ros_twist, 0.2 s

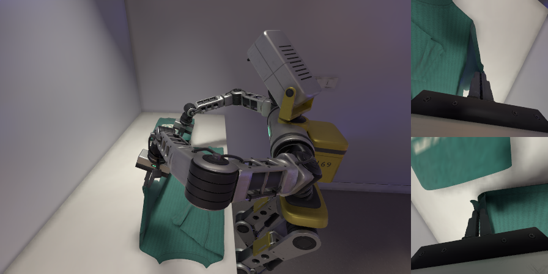R 583 -276 76, 37 6 -93, -92 -16 -37, 4. L 516 214 189, 37 6 -93, 92 15 37, 2. Base. Camera 209 682 685, 18 -85 -50, -98 -22 2

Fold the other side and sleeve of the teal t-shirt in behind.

right_twist: {linear: {x: 0.058, y: -0.003, z: 0.001}, angular: {x: 0.00, y: 0.00, z: 0.00}}
right_gripper: {position: 0.003}
left_twist: {linear: {x: 0.059, y: 0.002, z: -0.001}, angular: {x: 0.00, y: 0.00, z: 0.00}}
left_gripper: {position: 0.001}
cmd_vel: {linear: {x: -0.060, y: 0.000}, angular: {z: -0.01}}
